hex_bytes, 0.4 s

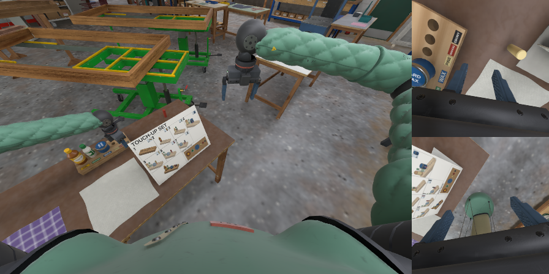R 135 350 490, 0 100 0, 100 0 5, 110. L -499 677 476, -1 100 0, 86 1 -52, 47. Base. Head -3 52. Camera 1639, 0 79 62, 100 0 0

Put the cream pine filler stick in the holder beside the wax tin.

7FF802800800800800000997B507FD7F5812A1B918800800800800800
